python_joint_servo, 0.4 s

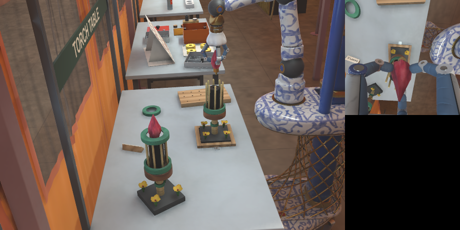R joints 76 8 90 101 -10 80 -138, 423 36 348, 1 -3 -100, -90 44 -2, 35, tips 0 -29 132, 20 12 132, -21 11 132. Torso joints 529. Base. Camera 618 1648 985, 1 -87 -49, -100 2 -6
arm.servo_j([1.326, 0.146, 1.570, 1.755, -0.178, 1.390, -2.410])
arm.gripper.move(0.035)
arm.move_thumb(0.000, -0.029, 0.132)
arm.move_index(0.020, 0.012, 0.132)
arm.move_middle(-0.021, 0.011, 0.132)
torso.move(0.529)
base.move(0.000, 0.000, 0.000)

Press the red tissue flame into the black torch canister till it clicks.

arm.servo_j([0.888, 0.246, 1.389, 1.605, -0.266, 1.492, -2.218])
arm.gripper.move(0.020)
arm.move_thumb(0.000, -0.021, 0.129)
arm.move_index(0.010, 0.006, 0.126)
arm.move_middle(-0.009, 0.004, 0.125)
